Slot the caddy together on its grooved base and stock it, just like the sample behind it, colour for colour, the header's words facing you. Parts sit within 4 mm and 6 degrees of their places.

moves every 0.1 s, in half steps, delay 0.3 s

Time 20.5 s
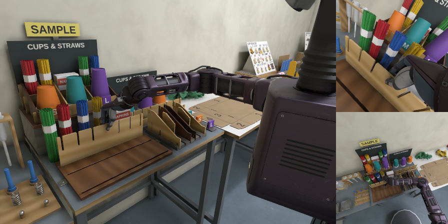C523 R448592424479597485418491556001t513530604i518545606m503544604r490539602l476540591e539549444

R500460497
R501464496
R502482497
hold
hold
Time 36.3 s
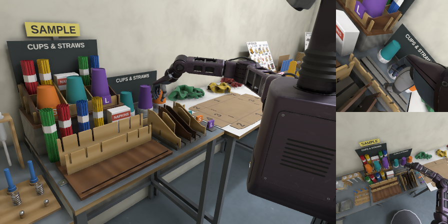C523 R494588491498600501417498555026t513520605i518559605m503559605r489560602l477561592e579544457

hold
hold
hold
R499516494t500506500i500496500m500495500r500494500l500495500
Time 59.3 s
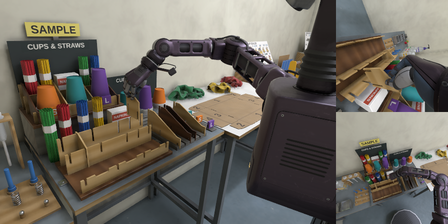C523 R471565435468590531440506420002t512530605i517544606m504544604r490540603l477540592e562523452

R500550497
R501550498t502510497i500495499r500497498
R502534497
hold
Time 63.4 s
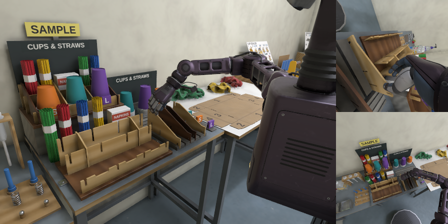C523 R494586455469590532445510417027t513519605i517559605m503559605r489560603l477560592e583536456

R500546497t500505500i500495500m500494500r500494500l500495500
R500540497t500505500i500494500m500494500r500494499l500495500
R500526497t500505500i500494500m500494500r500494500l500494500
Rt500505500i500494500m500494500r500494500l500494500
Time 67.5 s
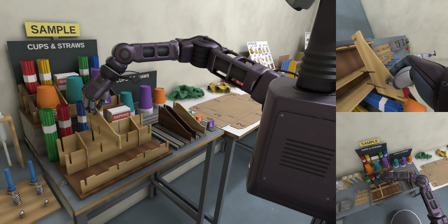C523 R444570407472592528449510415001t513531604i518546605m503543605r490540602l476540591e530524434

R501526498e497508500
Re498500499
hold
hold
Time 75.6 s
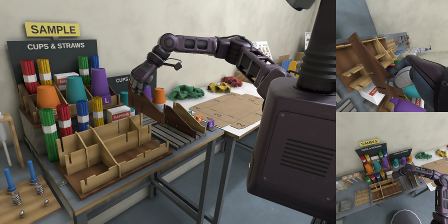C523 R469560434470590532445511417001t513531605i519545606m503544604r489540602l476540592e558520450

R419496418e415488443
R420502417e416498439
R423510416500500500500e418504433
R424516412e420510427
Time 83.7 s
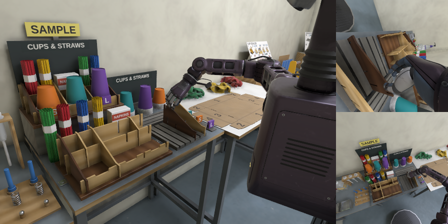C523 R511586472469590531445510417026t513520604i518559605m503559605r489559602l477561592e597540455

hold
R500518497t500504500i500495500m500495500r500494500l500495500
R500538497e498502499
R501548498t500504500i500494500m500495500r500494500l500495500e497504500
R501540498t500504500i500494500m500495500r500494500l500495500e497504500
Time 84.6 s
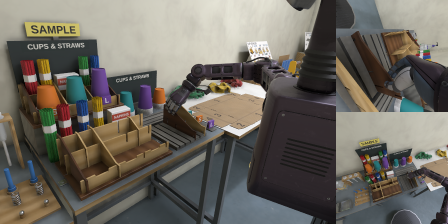C523 R511595472469590531445510417013t513525604i518551606m503552605r489551603l477554592e596541455

Rt500504500i500495499m500495500l500495500
Rt500502499m500500499r500495499l500493500
Rt500507498i499495498m500500499
R501492498t501510497i499494498m500500499
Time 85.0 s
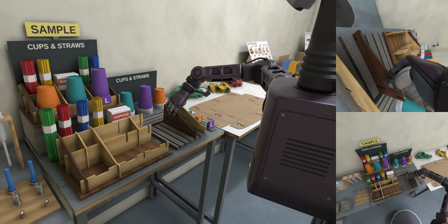C523 R511595472469590531445510417004t513529605i518545606m503545606r489543603l476547592e596541455

R501478498
R495458494i500492497m500498499r500499500l501498500
R484440485m500498500r501499500
R467426467t500508497r501498499
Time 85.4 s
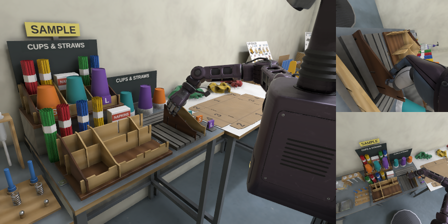C523 R511595472469590531445510417002t513530604i517545606m503545604r489539602l476541592e596540455

R450422447r501497499
R444422432
R445422423e460460500
R442432421
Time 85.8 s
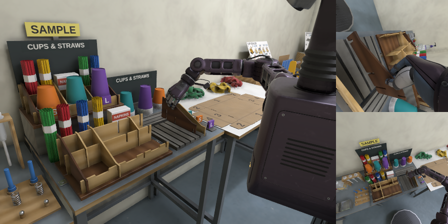C523 R505580466469590531445510417001t513530604i519544606m503543605r489540602l477540592e593537456

R429452421
R422476428500498500500
R425494443
R446500462
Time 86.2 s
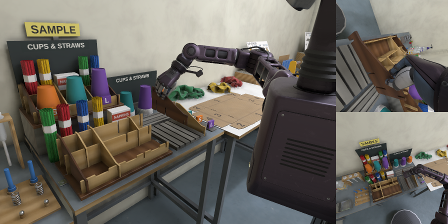C523 R495568453469590532445510417001t513530604i518544606m503543605r489539603l477540592e582529455

R476500482
R496500495
hold
hold
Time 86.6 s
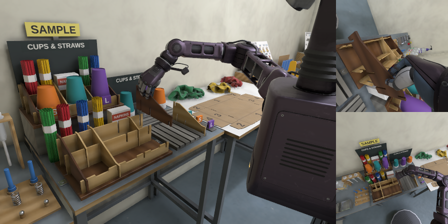C523 R481566443470590531445510417001t513530604i518544606m503543605r489539602l477540592e571526454

R500502497496504499500
R500508497491508498500
R500516497493506500500
R502524497e506506502
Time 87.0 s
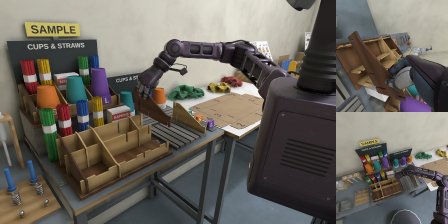C523 R481567443470590531445509417001t513530604i518544606m503543605r489539602l477540592e571526454

R502532497e502504501
R500538497
R500544497
R501542498
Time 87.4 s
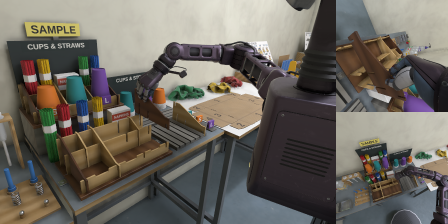C523 R481572443471591528442507419001t513530604i518544606m503543605r489539602l477540592e571528455

R501526498
hold
hold
hold
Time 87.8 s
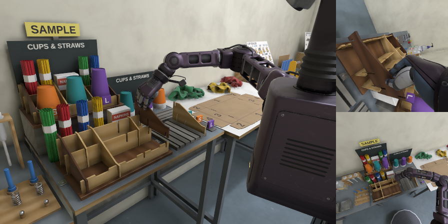C523 R481579443471591528443507418001t513530604i518544606m503543605r489539602l477540592e571531455

R500500497r501497498
R500504497
R501516498
R501528498
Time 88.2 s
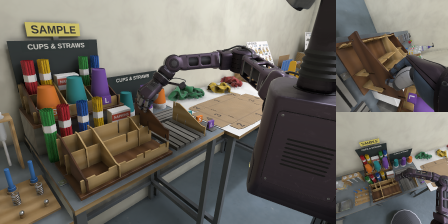C523 R481580443471591528443507418001t513530604i518544606m503543605r490539602l477540592e571531455

R501536498
R500536497
R500524497
hold
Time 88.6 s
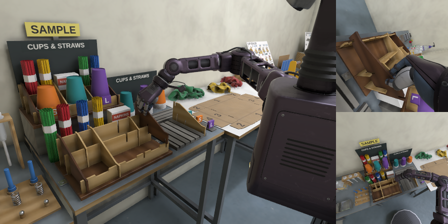C523 R481585443471591528443507418001t513530604i518544606m503543604r490539602l477540592e570533455

hold
hold
R501498498500500497500
R502502501500498497500
R500510500
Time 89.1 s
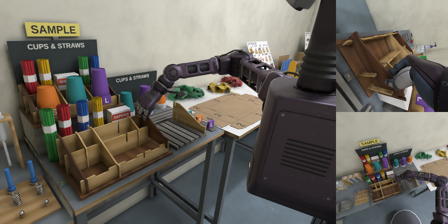C523 R481588443471591528443507418001t513530604i518544606m503543604r490539602l477540592e570534455

R501518498
R500524497
R500528497
R500518497
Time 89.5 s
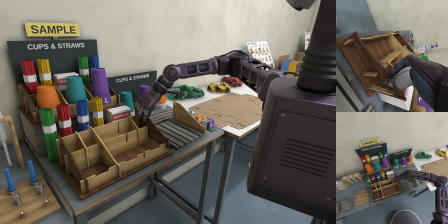C523 R481591443472592528443507418001t513530604i518544606m503543604r490539602l477540592e569535455

R500506497
hold
hold
Rt500504499i499497499r500499499
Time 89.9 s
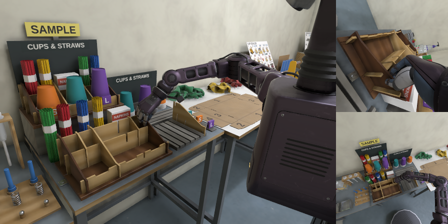C523 R481594443472592528443507418002t513529604i518544606m503543604r490539602l477540592e569537455

Rt500501500i500501500r500499500
R500496497t500498500i500502500m500502500r500502500l500502500
R500492497t500496500i500504500m500505500r500503500l500504500
R500472497t500490500i501514500m500513501r499514500l500512500e501482498
R503450500t500489500i500514500m500513501r500516500l499518501
R512438507t499495500i499509499m500510500l500513500
R525440517r500508500
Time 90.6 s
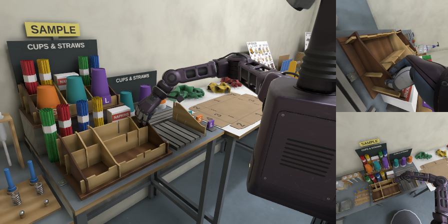C523 R481592443472592528443507418013t513524605i518550606m503549605r489544602l477545592e569535455

R548454539m500502500l500505499
R568470559503500500500t500501500r500503500
R581490572i500499500
R583502576504498501500e578514499
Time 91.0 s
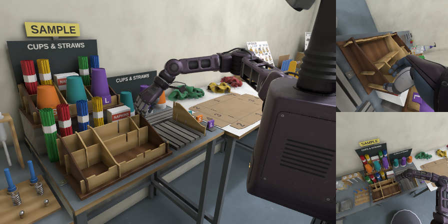C523 R484581445471592528443507418027t513519605i518559605m503558605r489557602l477558592e575532456

R582514580
R578520582504498501500
R580524583
R575522580504500501500
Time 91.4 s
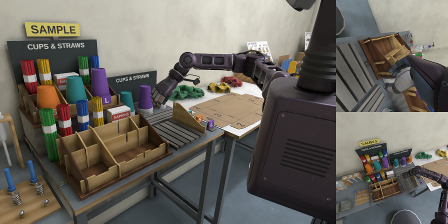C523 R500580460470591530444509418026t513520605i518559605m503559605r489559602l477561591e590536456

R569520568
R554514551
R531506529
R511502508
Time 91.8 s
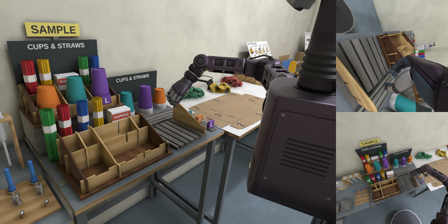C523 R518585479469590531444510418026t513520605i518558605m503559605r489559602l477561591e600540454

hold
hold
hold
R498518499502498501500t500505500i500496500m500495500r500495500l500495500
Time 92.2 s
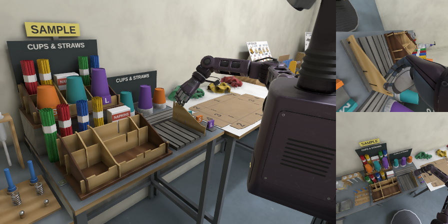C523 R522586483470590532444510418026t513520605i518558605m503559605r489559602l477561591e602541454

R500536500
R501546498t500505500i500496500m500495500r500495500l500495500
R500542497t500504500i500496500m500495500r500495500l500495500
R500526497t500504500i500496500m500495500r500495500l500495500
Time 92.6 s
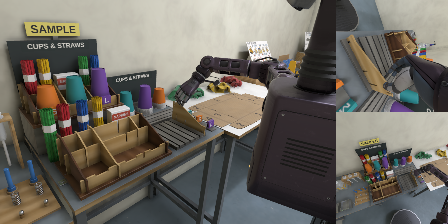C523 R522588483469590532445511417022t513522605i518556605m503556605r489557602l477559591e602541454

Rt500505500i500496500m500495500r500495500l500495500
Rt500505500i500496500m500495500r500495500l500495500
Rt500505500i500496500m500495500r500495500l500495500
Rt500505500i500495500m500495500r500495500l500495500
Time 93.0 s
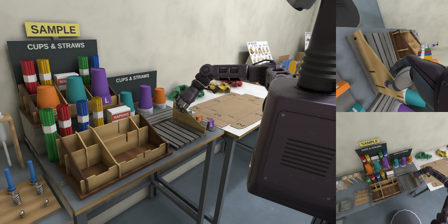C523 R522595483469590532445511417011t513527605i518551605m503550605r489551602l477552591e601542454

Rt500503500i500498500m500497500r500495500l500495500
Rt500505498i500498499m500500499
Rt501510496i500496498m500499498
hold
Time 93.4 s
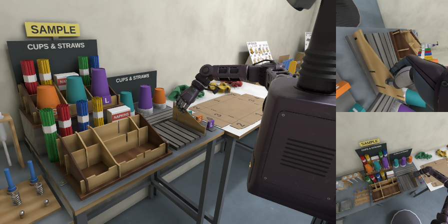C523 R523595483469590532445511417002t513531605i518548606m503545606r489544602l476546592e601542454

Rt500509497i500494498m500497499r500498500l501498500
Rr500498499
Ri499494498
Rr501498499
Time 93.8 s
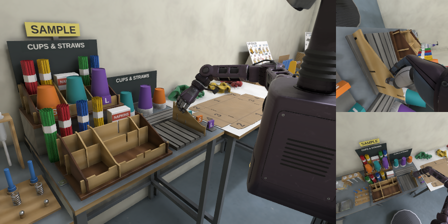C523 R523595483469590532445511417001t513533604i518548605m503545605r489542603l477543592e601542454

hold
R500496497
R500486497
R498470496
R490452487
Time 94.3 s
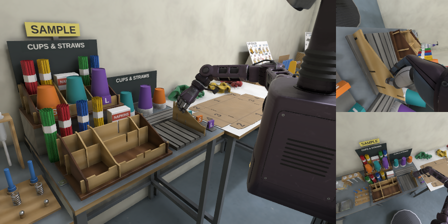C523 R523595483469590532445511417001t513533604i517548605m503545605r490541602l477542592e601542454

R477438475
R457432457
R444434445e472474504
R437440437
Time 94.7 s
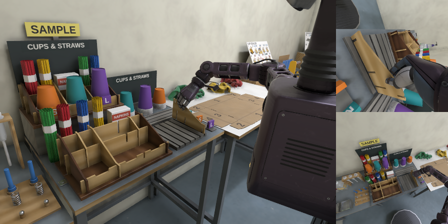C523 R520587481469590532445510417001t513533604i517548605m503545605r490541602l477542592e601541454

R432444434
R432450431
R430452430
R429458428
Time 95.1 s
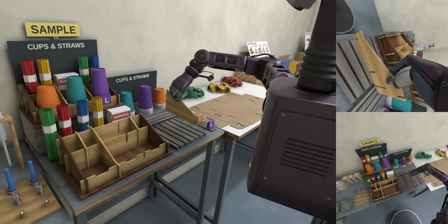C523 R508574469469590532445511417001t513533604i517548605m503544605r490541602l477542592e594536455

R427464427e437466497
R425472423e435464493
R425480423e430466490
R425492423
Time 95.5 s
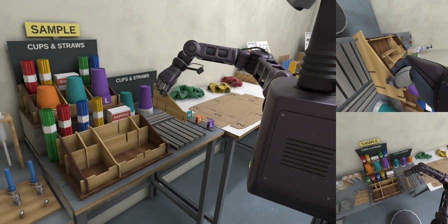C523 R493566455469590532445511417001t513533604i517548605m503544605r490541602l477542592e582530456

R425500423
R424506422502498501500
R427510424
R440512434e438486476
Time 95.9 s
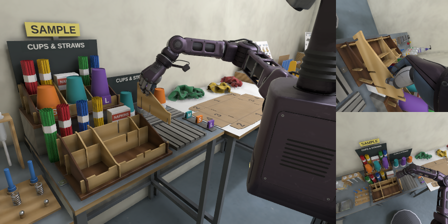C523 R479564442469590532445511417001t513533604i517548605m503544605r490541602l477542592e567524453

R454508448
R476502472t499509497r499500500
R491500488
hold
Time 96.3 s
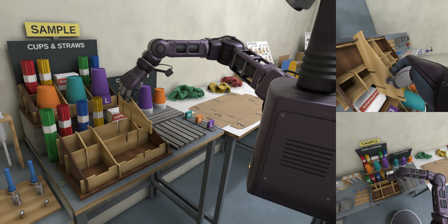C523 R465566428469589532446511417001t513533604i517548605m503544605r490541602l477542592e553521448

hold
R502504497496500499500
R501510496492498497500r501498499
R500518497
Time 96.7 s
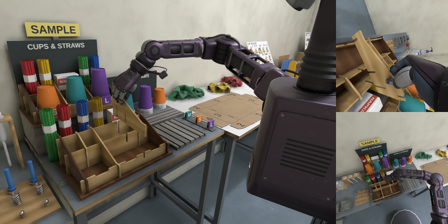C523 R463566426469589532445511417001t513533604i517548605m503545605r489542602l477542592e551521447

R500524497
R501532498
R501540498
R502544497r500499500
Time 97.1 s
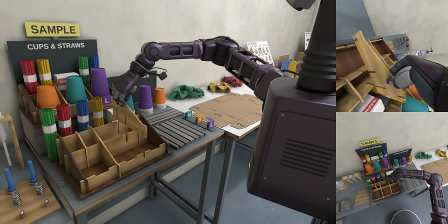C523 R463569425470591529446509416001t513533604i517548605m503545605r489541602l477542592e551524448

R501540496
R501524496
hold
hold
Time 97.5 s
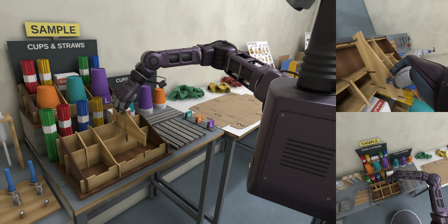C523 R463578425470591529446509416001t513533604i517548605m503545605r489541602l477542592e550528449

R501498498
hold
R501500498
R501502498
R501510498500498500500
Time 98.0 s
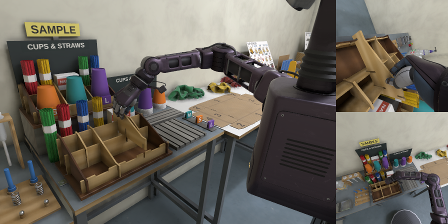C523 R463580425470591529446509416001t513533604i517548605m503545605r489541602l477542592e550529449

R500522497e502506501
R501532496e497508500
R501538496e499514502
R502530497e499514502
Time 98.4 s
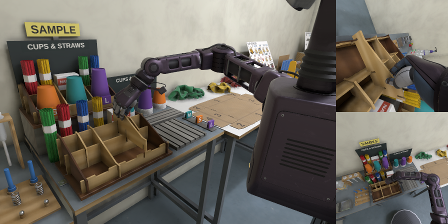C523 R463582425470591529447509416001t513533604i517548605m503545605r489541602l477542592e550530449

R501514498
hold
hold
R501500498
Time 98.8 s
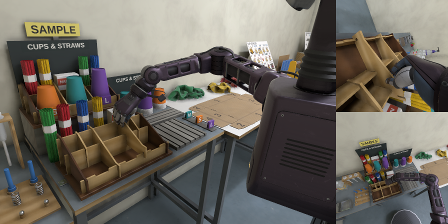C523 R463588425470591529447509416001t513533604i517548605m503545605r489541602l477542592e549532449

R501502498498500499500
R501510498
R501516498
R500524497
R500528497
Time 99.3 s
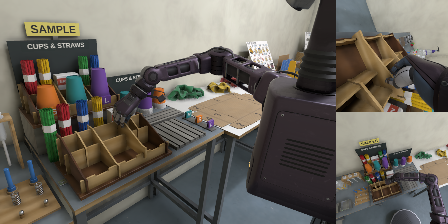C523 R463589425470591528447509416001t513533604i517548605m503545605r489541602l477542592e549532449

R501520496
hold
hold
R501500498
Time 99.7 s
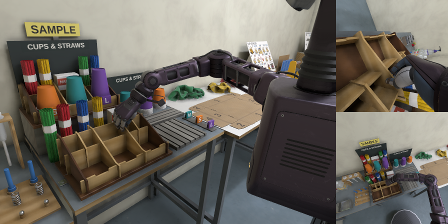C523 R463594425470591528447509416001t513533604i517548605m503545605r489541602l477542592e549535449

hold
Rt500504499i500497499m500499500
R501498498t500499500i500499500m500499500r500499500
Rt500498500i500502500m500502500r500502500l500502500
R500496497t500496500i500504500m500505500r499506501l499504500
R500484497t500490500i500511500m500512500r500514500l499513501
